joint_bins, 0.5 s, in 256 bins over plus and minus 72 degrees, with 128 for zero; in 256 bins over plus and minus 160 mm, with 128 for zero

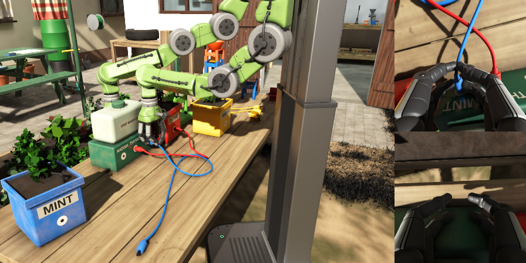R joints -6 25 35 15 29 -92 154, 590 -135 42, -4 3 -100, -51 -86 -1, 26, tips 18 -21 147, 18 21 146, -18 23 147, -18 -21 147. L joints -33 0 34 59 142 115 40, 438 -36 52, -2 1 -100, 71 71 -1, 0, tips 19 -1 144, 18 -12 146, -18 -16 146, -18 9 143. Torso joints 787. Base. Camera 348 1048 542, -7 -92 -38, -100 8 -1

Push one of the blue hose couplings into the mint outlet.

130 138 119 125 127 130 125 53 128 128 128 128 128 128 128 127 128 128 128 128 128 123 130 132 128 129 128 61 128 179 159 128 77 171 128 76 174 128 181 171 128 128 128 128
